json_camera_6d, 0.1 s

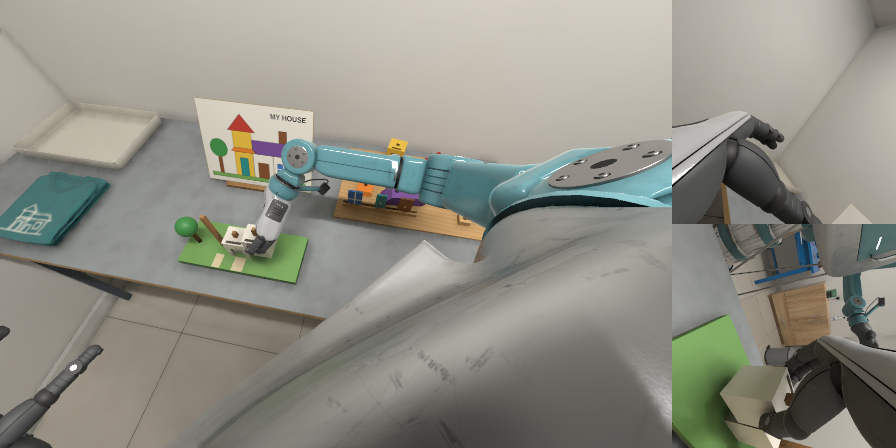R -182 30 605, -56 36 75, -16 84 -52, 44, tips 15 16 124, 21 75 125, 4 75 126. L -380 158 332, 15 -84 53, 96 26 14, 96, tips 15 12 123, 21 -106 124, 4 -106 125. Base. Head -38 58. Camera 642, 0 -53 -85
{"right": {"position": [-0.182, 0.030, 0.605], "rotation": [0.810, 0.417, 0.413, -0.164, 0.837, -0.523], "gripper": 0.044, "thumb": [0.015, 0.016, 0.124], "index": [0.021, 0.075, 0.125], "middle": [0.004, 0.075, 0.126]}, "left": {"position": [-0.380, 0.158, 0.332], "rotation": [0.250, -0.485, -0.838, 0.956, 0.259, 0.136], "gripper": 0.096, "thumb": [0.015, 0.012, 0.123], "index": [0.021, -0.106, 0.124], "middle": [0.004, -0.106, 0.125]}, "base": [0.000, 0.000, 0.000], "head": [-0.664, 1.013]}

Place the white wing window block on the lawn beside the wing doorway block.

{"right": {"position": [-0.182, 0.042, 0.624], "rotation": [0.810, 0.415, 0.413, -0.165, 0.838, -0.520], "gripper": 0.029, "thumb": [0.016, 0.041, 0.119], "index": [0.020, 0.059, 0.123], "middle": [0.004, 0.066, 0.123]}, "left": {"position": [-0.380, 0.158, 0.332], "rotation": [0.250, -0.485, -0.838, 0.956, 0.259, 0.136], "gripper": 0.096, "thumb": [0.015, 0.012, 0.123], "index": [0.021, -0.106, 0.124], "middle": [0.004, -0.106, 0.125]}, "base": [0.000, 0.000, 0.000], "head": [-0.664, 1.013]}
